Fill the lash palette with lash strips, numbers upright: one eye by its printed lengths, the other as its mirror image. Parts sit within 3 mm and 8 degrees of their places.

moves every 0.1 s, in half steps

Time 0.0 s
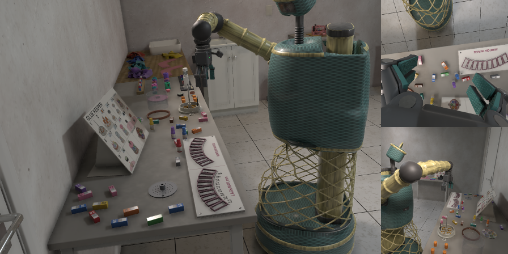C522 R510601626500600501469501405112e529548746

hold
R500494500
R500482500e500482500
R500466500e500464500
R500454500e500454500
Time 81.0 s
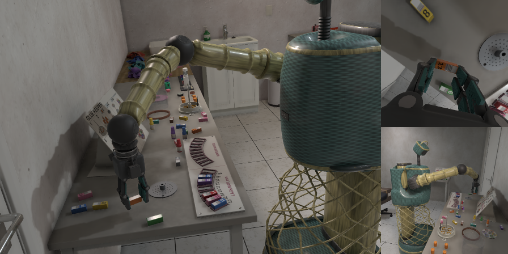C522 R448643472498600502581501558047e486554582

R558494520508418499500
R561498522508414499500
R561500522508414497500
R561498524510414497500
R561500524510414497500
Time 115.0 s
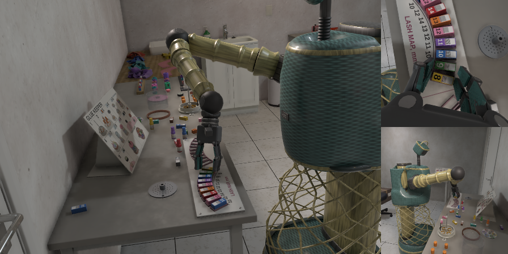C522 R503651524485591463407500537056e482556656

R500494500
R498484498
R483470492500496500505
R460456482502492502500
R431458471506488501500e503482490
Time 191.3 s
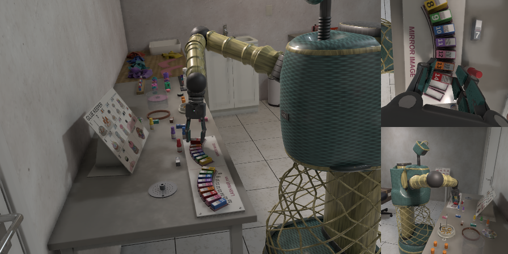C522 R493647581489598481401492514047e509562709

R496508500
R496510500
R500508500
R502504498
R504502498
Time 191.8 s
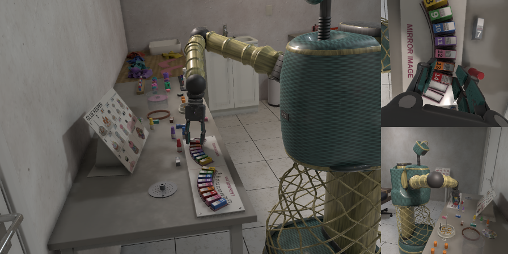C522 R492649581490598481401492514047e509563709

R504502496
R504500496
R502500496
R502502496496500500500
R500504500490500499500
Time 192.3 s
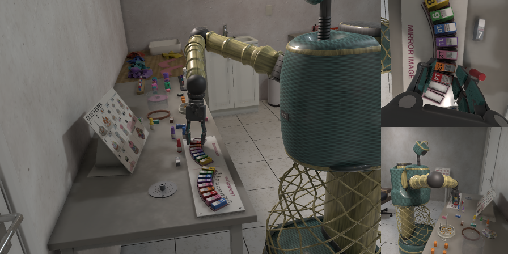C522 R493649581490597479401492513047e509563709

R498504502484500498500
R498504504479500496500
R498502504477498494500
R499502506479498494500
R498502504484500498500
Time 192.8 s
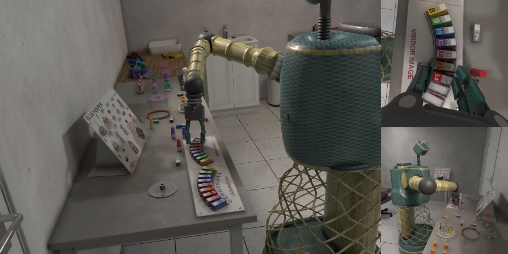C522 R492650582494592461401499513047e517571720

R498502502
R500502500498500500500
hold
hold
R500502500500500500510
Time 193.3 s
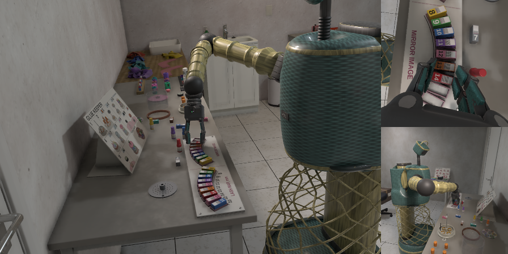C522 R492650582494591459401500513047e519573722

R500502500502500500509
hold
hold
hold
hold
R500496500
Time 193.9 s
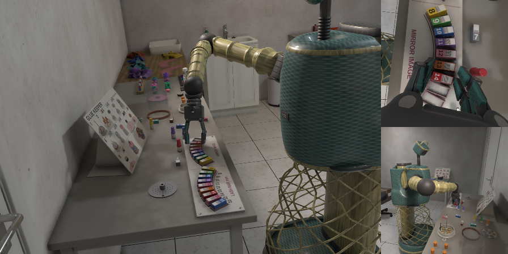C522 R492650582494591460401500513056e519573722

R500490502
R501478508500500500505
R505456528504500500500e531498527
R508440553508498501500e550500539
R511450583514496501500e568512553
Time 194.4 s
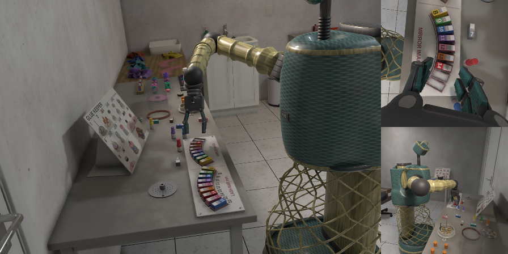C522 R493640591494593463401499512061e526572727

R513468607516494498500
R515486621518494498500
R517496625520494498500
R517500625522494498500
R515502623522494498500
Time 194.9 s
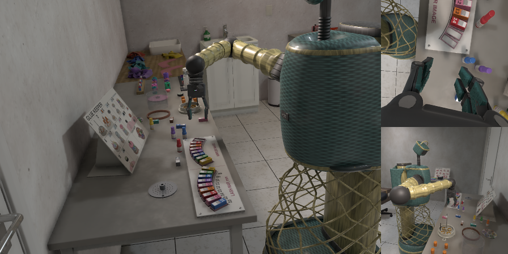C522 R497637625497598479400499506061e551584744

R515502625522494498500
R517502625522494498500
R517504625522494498500
R514510615520496498500
R512526593516496498500
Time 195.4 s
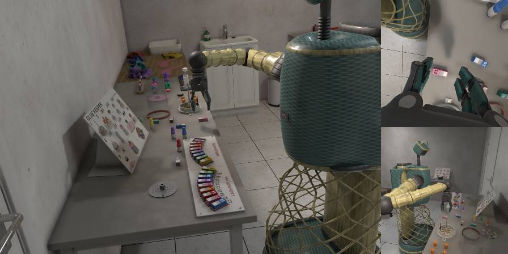C522 R501638658499600495400499501061e576602752

R509540567512496499500
R504536536508498499500
R501524514506500499500
R500512504
R502506500
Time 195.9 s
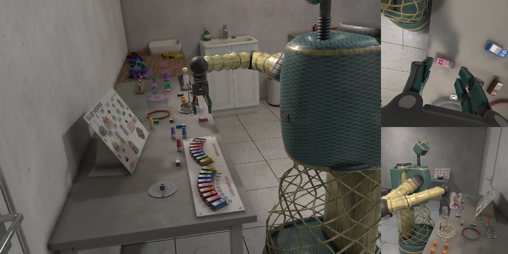C522 R502646665500600500400500500061e584607753

hold
hold
hold
R500506500
R500514500
R502526500
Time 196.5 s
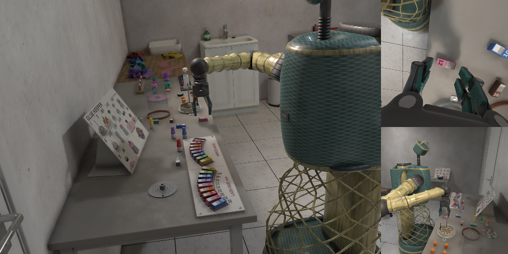C522 R502648665500600500400500500061e584607753

R504534500
R502528500
R500514500
hold
hold
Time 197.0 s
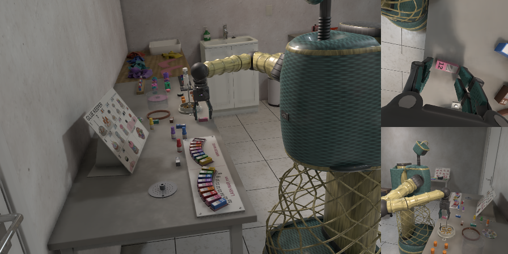C522 R503653665500600500400500500061e585608753

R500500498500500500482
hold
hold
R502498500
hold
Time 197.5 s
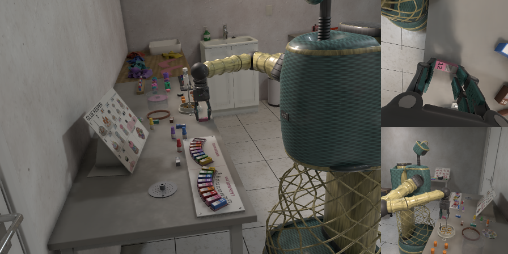C522 R503653665500600500400500500047e585608753

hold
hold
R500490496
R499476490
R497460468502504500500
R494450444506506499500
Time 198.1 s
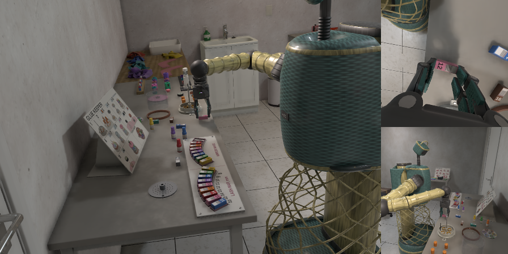C522 R502648662500600501400500501047e581606752

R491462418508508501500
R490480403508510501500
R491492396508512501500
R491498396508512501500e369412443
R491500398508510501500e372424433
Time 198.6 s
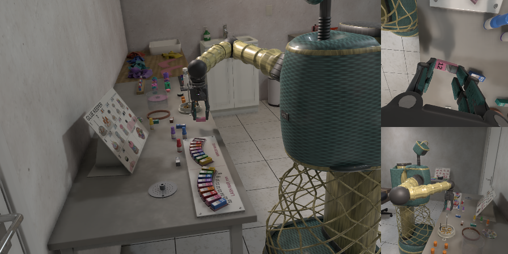C522 R500643637499599510401498511047e548582742

R489500399506510501500
R489500399506512501500
R489500397508512501500
R489500397508510501500e390444391
R490500403506510503500e406454393
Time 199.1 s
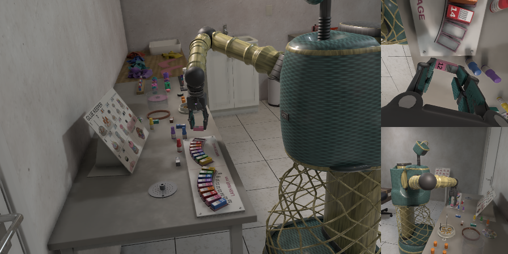C522 R497643608499598519402495521047e515563716

R491504414506510503500e421466402
R493510436504506502500
R496516464
R499518486500502500500
hold
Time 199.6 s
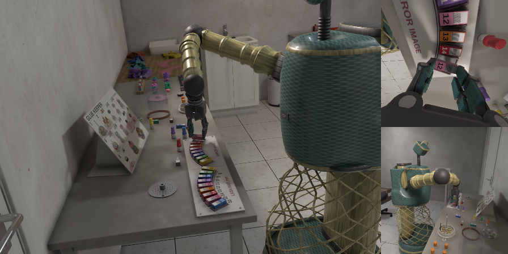C522 R496646594499597522404493526047e501558698

R500504498
hold
R500500500
hold
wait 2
R498500498500500502500
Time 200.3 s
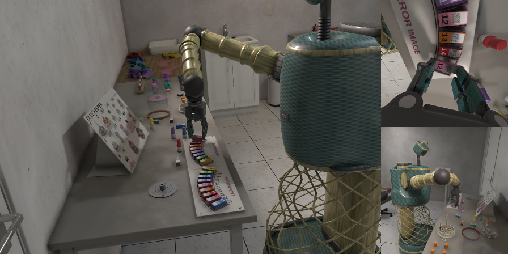C522 R495647594499597522404493526047e501559698

R495502494
R495506494
R498508498
R502506500
R502504498
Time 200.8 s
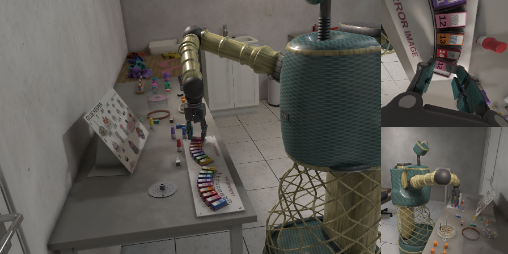C522 R495648593498597522404492526047e500559697

R502502496
R503502494
hold
R504502496
R502504498496500500500
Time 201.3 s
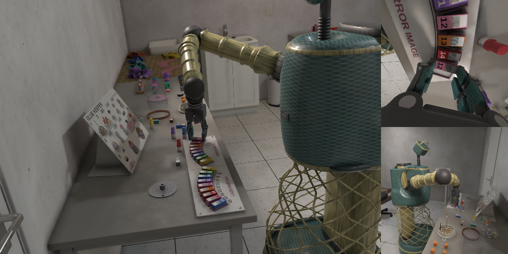C522 R495648592498597523404492526047e500559696

R500506500490498499500
R500508502482498498500
R500510504480500498500
R501510506480500498500
R500510504480500498500
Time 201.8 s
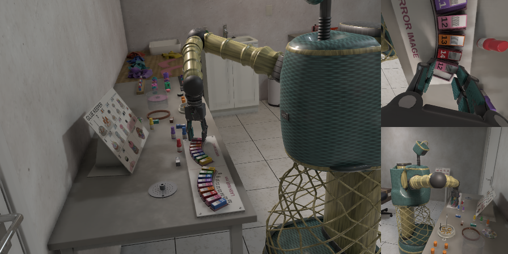C522 R495650594499600508403497526047e506564706

R500508502484500500500
hold
hold
hold
R500498498
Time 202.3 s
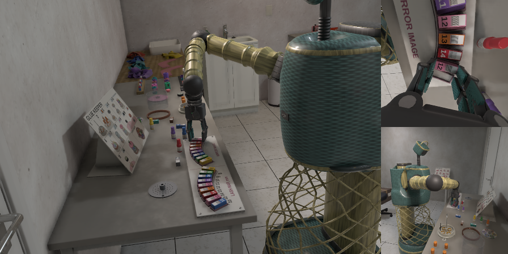C522 R495651594499600501403499526047e509567711

hold
hold
hold
R500498498500500502510
R500500498500500500509
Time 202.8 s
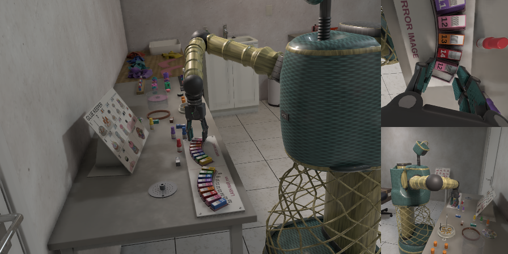C522 R495651594499600501403499526057e510567711

R500502498
hold
R500502500
hold
hold
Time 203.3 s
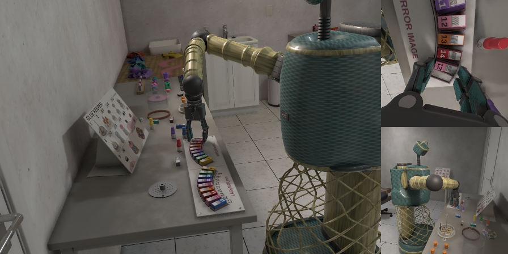C522 R495651594499600501403499526056e509567711

R500494500
R500488500500500500505
R498472502
R497450506
R490442523500498500500
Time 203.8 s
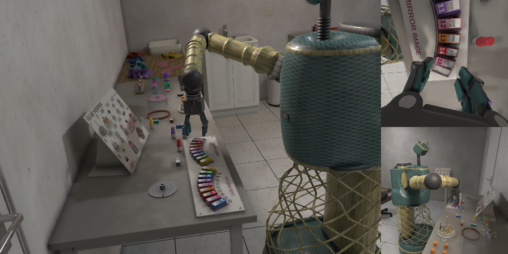C522 R494643596499600501403499526061e512565712

R481450546500496500500
R469468570500494500500
R459486589500494500500e568538569
R454498599500494500500e571548567
R453500604500492500500e571546559
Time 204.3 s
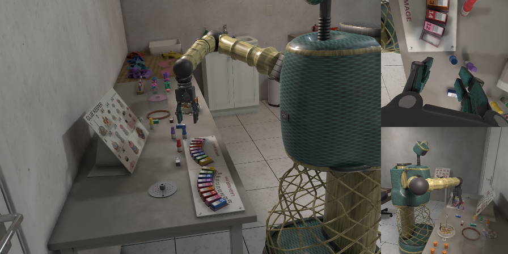C522 R484637618500600500402500520061e528571728

R454502601502492500500
R458508595502492500500
R464522580502494500500
R474538559502496502500
R485538534
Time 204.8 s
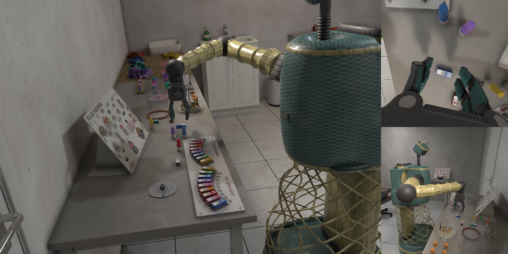C522 R474643640500600500401500514061e543581739

R493526513
R498514502500500500500
R500506500
R500502500
hold
hold
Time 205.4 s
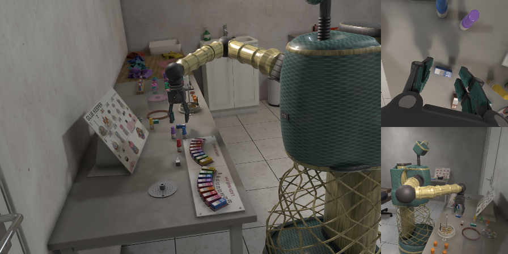C522 R474646641500600500401500514061e544582740

R502502498
R502508500
R500514500
R500526500
R500534500500502500500
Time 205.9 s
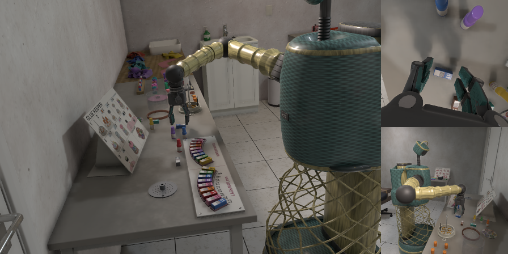C522 R474649641500600500401500514061e544583740

R502526498
R502512498
R500504498
R500502500
hold
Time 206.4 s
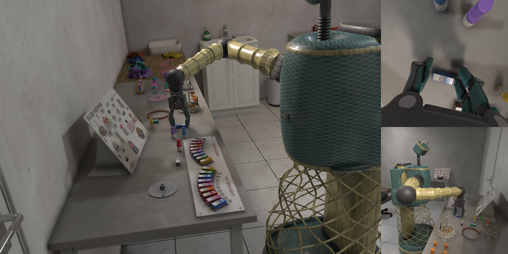C522 R474653641500600500401500515061e543583740

R502498500500500500482
hold
hold
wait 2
R500500498
hold
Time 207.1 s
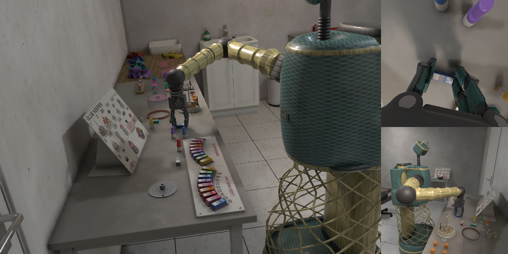C522 R474653641500600500401500515047e543583740

hold
hold
R500492500
R502480498500496500500
R505452489502484502500
R510428483504468502500
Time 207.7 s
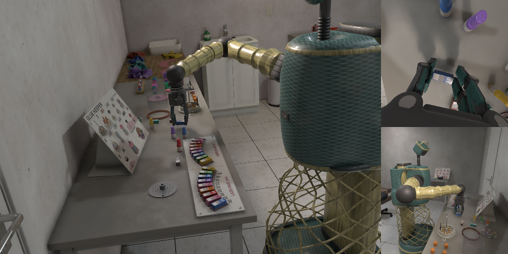C522 R475646640499600501400499507047e543582740

R515418472506446499500
R520424464506428497500e474472483
R522448457506420495500
R524474457508416495500
R524490457508414495500
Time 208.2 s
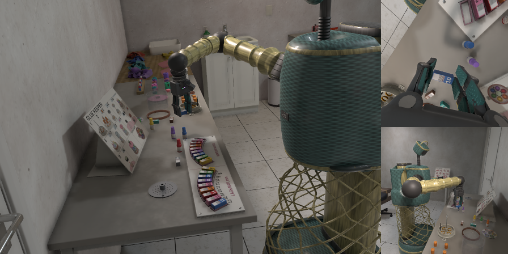C522 R480632630500600507420504440047e536574735

R526498457505414493500
R526500457505414491500
R524500457505414491500e463484472
R524500457505414491500e463486470
R526500457505416489500e460484464
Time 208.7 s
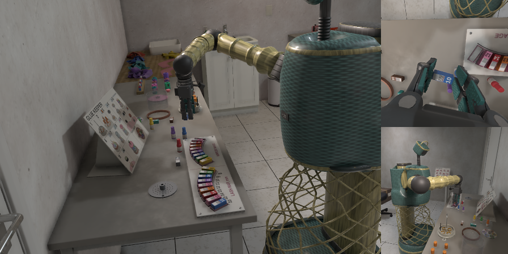C522 R487632618500599513491513401047e526569727

R526498457507414489500e458484462
R524498457507414487500e460480464
R526500457504416485500e462482462
R526502457504416485500e459486456
R524516459504418485500
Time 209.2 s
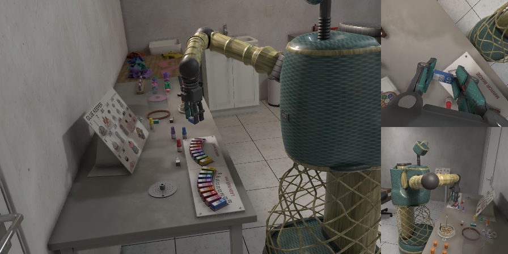C522 R494632606500598519567514427047e515564716

R522534461504424485500
R519554470505440487500
R514562478503456490500
R507548489499476494500
R504528496500492498500
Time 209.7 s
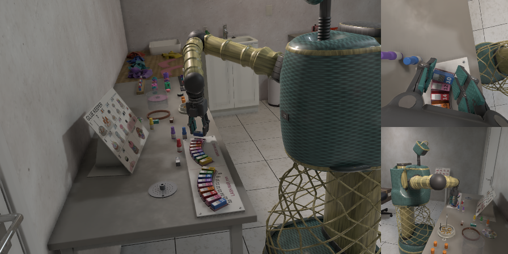C522 R498646600501597522592508462047e505566706

R502510500
R502504498
hold
R500500500500498500500
hold
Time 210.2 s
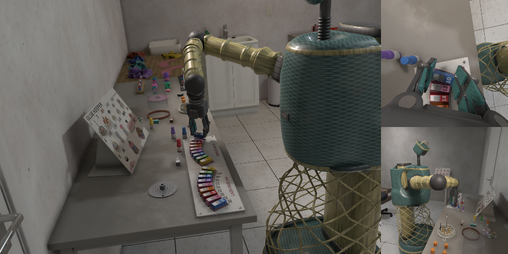C522 R498647600501597522593508463047e505567706

hold
hold
R498502498
R496506498
R496508498
R500508498
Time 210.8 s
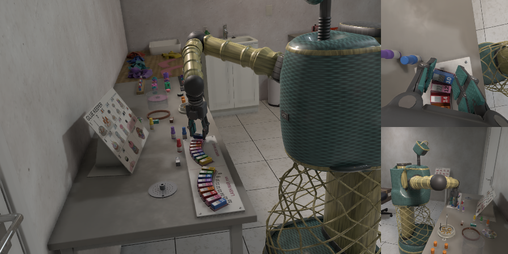C522 R497648600501597522593508463047e504567705

R502508498e498508502
R502506498e498508502
R502502496e496506496
R501500494
R503500494
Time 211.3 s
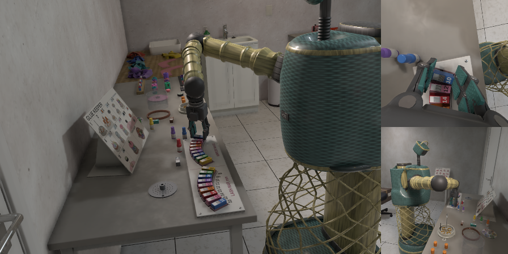C522 R497649599501597523593508463047e503569705

hold
R502502498496498500500
R500504500490498501500
R500506504484500502500
R501508506480500500500
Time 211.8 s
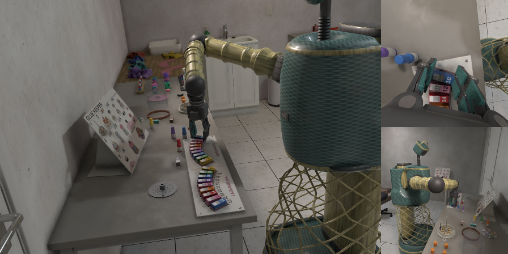C522 R497650600500599514593505463047e507571709

R499506506480498500500
R501506506480500500500
R500504504482500500500
R500502502490500501500
hold
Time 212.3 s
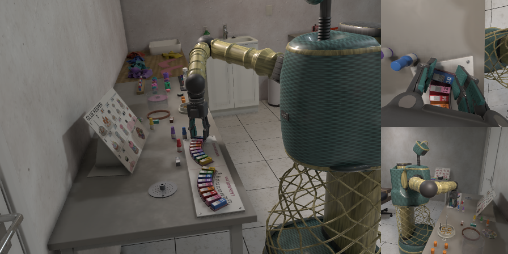C522 R497652601499600500593500463047e516576719

hold
R500502498500500500510
R500502500500500500509
hold
hold
